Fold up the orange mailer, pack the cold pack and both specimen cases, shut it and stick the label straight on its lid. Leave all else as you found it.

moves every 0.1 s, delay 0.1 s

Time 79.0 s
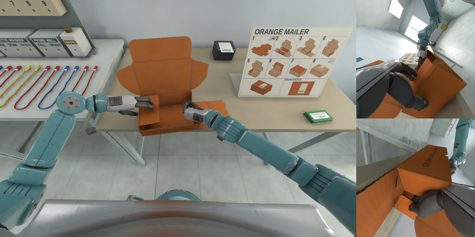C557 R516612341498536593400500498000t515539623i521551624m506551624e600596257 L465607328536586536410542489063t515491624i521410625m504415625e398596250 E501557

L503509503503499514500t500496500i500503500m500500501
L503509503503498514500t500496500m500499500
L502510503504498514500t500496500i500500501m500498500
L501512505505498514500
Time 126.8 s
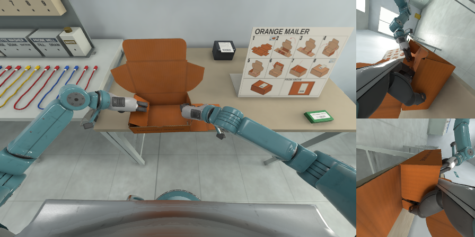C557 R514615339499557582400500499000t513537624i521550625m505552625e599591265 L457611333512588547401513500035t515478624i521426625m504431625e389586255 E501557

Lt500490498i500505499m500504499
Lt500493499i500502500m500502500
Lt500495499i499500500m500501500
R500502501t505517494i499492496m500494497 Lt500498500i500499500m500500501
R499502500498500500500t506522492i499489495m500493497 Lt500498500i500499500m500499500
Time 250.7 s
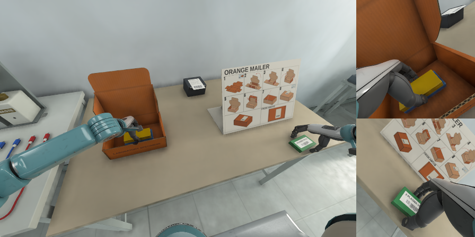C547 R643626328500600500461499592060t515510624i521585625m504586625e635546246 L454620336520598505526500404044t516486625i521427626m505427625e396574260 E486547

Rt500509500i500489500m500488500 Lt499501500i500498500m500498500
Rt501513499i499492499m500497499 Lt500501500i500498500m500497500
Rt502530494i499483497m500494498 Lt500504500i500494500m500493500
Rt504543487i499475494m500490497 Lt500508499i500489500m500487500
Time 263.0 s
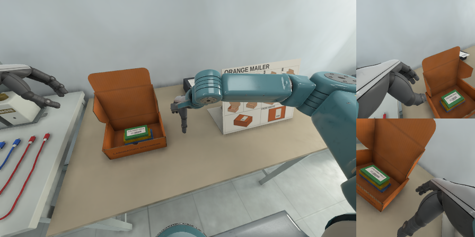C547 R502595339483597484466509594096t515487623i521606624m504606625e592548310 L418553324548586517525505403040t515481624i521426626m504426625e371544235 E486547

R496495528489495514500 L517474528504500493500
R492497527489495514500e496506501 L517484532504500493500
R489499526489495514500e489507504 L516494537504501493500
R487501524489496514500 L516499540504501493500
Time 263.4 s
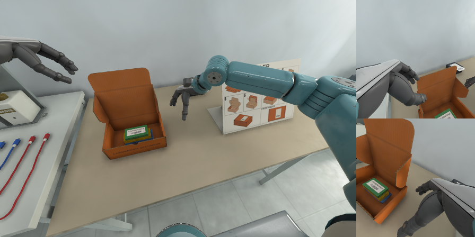C547 R499592350466588466456517588096t515487623i521606624m504606625e590550310 L426544337557580521526507404040t515481624i521426626m504426625e377544248 E486547

R486505521489496514500 L515500538504500493500
R484511515489495514500 L509500523
R481516509490495514500 L503500508
R479519506490495514500
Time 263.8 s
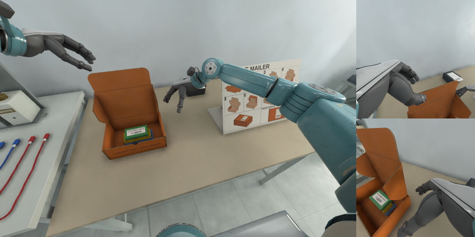C547 R492595357453572449446522581096t515487623i521606624m504606625e580559312 L431544350563575523525508404040t515481624i521426626m504426625e382546256 E486547

R481519505490496513500
R489513503493498508500
L500500500500500499500
hold
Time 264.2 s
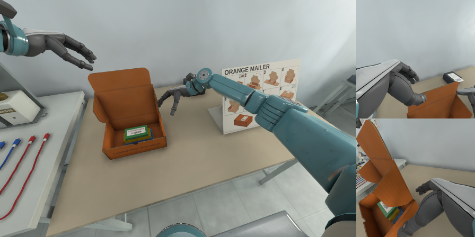C547 R485600358446557438439523576096t515487623i521606624m504606625e571565312 L431544350563574523526509404040t515481624i521426626m504426625e382546256 E486547

R500500500
R499502500 L501502500t500497500i500504500m500503500
R499508498 L507512503t500494500i500506500m500505500
R498514496 L513523505i500506500m500505500
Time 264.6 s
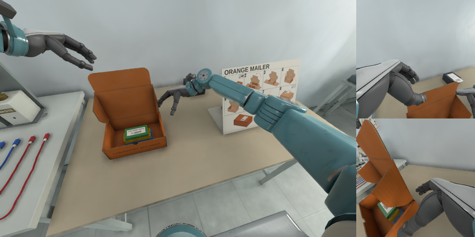C547 R485601358446557439439523576096t515487623i521606624m504606625e571566312 L432544350563574524526509404037t515479624i521428626m504427625e382547256 E486547

R493515495 L517529506t500495500i500506500m500505500
R489512493500501501500 L516527504t500496500i500506500m500505500
R490509492499505502500 L510517502t500496500i500506500m500505500
R493506493497510504500 Lt500495500i500506500m500505500
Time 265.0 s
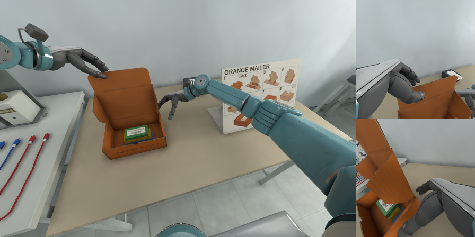C547 R482607355444557439440522576096t515487623i521606624m504606625e571569311 L438556352563574523526508404023t515473625i521436626m504434625e384552257 E486547

R494503494497512505500e518506494 Lt500495500i500506500m500505500
R494503493497513506500e517505494 Lt500495500i500506500m500505500e498497499
R495502494497513506500 Lt500495500i500507500m500505500
R496502495497513506500 Lt500495500i500507500m500505500
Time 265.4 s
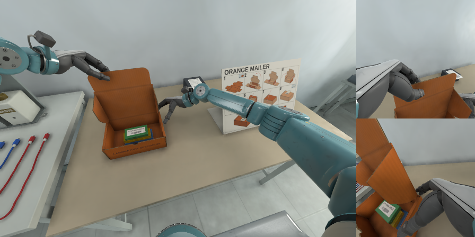C547 R479608353430549448453522585096t515487623i521606624m504606625e578572308 L438556352563574523526509404011t515467625i521443626m504440625e383551257 E486547

R497501496497512506500 Lt500495500i500506499m500505500
R497501496497512506500 Lt500495500m500505500
R497501496498513506500 Lt500499500m500505500
R497501495498512506500 Lt500495498i499505498m500501499
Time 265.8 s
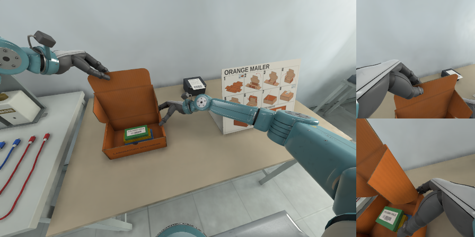C547 R477608352418541461467522592096t515487623i521606624m504606625e583573306 L438556352563574523526509404001t515463625i521448626m504446626e383551257 E486547

R498500496499507504500 Lt501488496i499510497m500501498
Lt502482493i499514495m500503497
Lt502482493i499514494
L500500500t502482493i498515494m501504499
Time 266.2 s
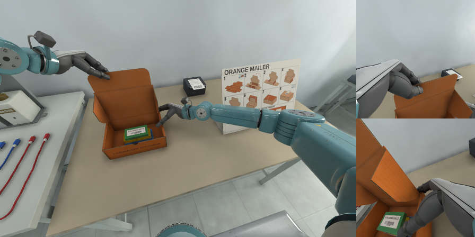C547 R476608351413537468475522594096t515487623i521606624m504606625e585572306 L438556352563574523526508404000t516462624i523449626m504448624e383551257 E486547

Lt501482493
L500500499502500501500
L501500495508500502500m500502499
L502500490515500504500
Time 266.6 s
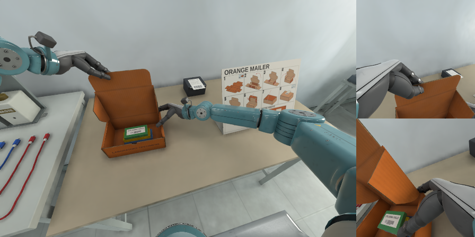C547 R476608351413537468474522594096t515487623i521606624m504606625e585572306 L438557352562574525526511404000t517463625i527451625m505449624e382552255 E486547

L503501487518500505500
L503502487519500505500
L504504487519501505500
L504506487519501505500t499480492i493514494
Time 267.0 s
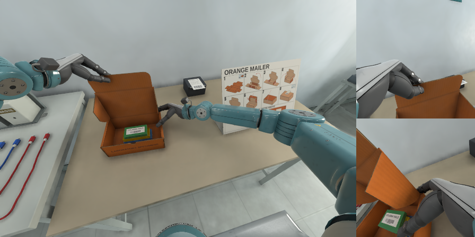C547 R476608351413537468474522594096t515487623i521606624m504606625e585572306 L439557348557569545525537411000t518463625i527451625m505450624e378559246 E486547

L504507488519500505500
L503510489518500505500
L502513490518500505500t502481493i502513495
R499500501 L501516492518500505500
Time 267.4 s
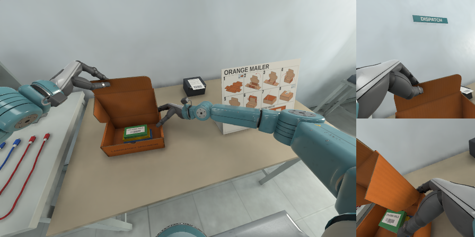C547 R476608351413537468474522594096t515487623i521606624m504606625e585572306 L441558343553558562520563425000t515462624i517449625m505450624e378570238 E486547

L502518494518500505500
L502519495518499505500
L502519496518499505500
L502519496518500505500
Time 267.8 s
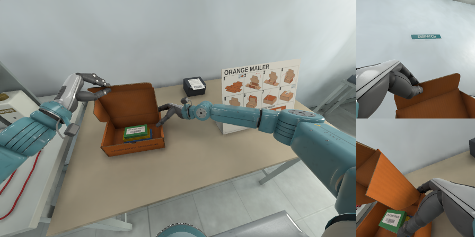C547 R476608351413537468474522594096t515487623i521606624m504606625e585572306 L442561339549542576514583445000t515461624i517449626m505448624e386586230 E486547

L502519497518500504500
L501520499518499504500
L501520500518499505500t501483493i502515494m500504498
L501520501518499505500
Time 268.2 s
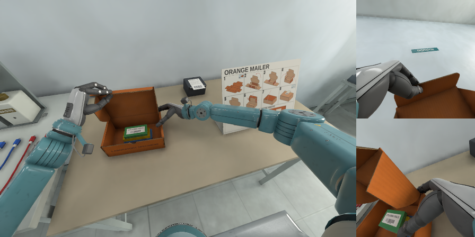C547 R476608351413537468474522594096t515487623i521606624m504606625e585572306 L442567337547523585508595471000t515461624i517449625m505448624e404603225 E486547

L500519502518499505500
L500518502517499504500
L500513502510500502500
hold
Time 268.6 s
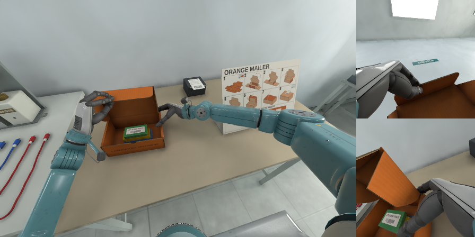C547 R476608351413537468474522594096t515487623i521606624m504606625e585571306 L442572337545503589501600496000t514462624i518451625m504448624e418610226 E486547

hold
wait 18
Lt501481493i502512495m500504498
hold
hold
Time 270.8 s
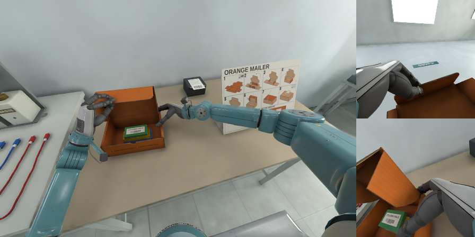C547 R476608351413537468474522594096t515487623i521606624m504606625e585572306 L442572337546502589501600497000t515462624i522450625m504448624e418610226 E486547

Lt500481493i497509497
hold
hold
Lt501483493i498513495m500506497
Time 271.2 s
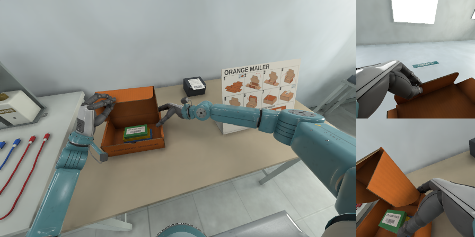C547 R476608351413537468474522594096t515487623i521606624m504606625e585571306 L442572337546502589501600497000t514461624i521449626m504447624e418610226 E486547

hold
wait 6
Lt503482494m501505498
hold
hold
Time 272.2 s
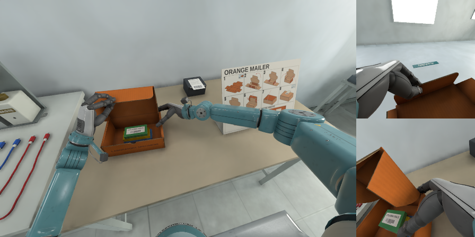C547 R476608351413537468474522594096t515487623i521606624m504606625e585571306 L442572337546502589501600497000t514461624i520449626m504447624e418610226 E486547

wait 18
Lt504482493m500506497
hold
hold
hold
hold
hold
hold
hold
Lt503487495i500510496m501504498
Lt501495499i500503499m500501499
Lt500501500i500499500m500499500
Li499498501m500498500
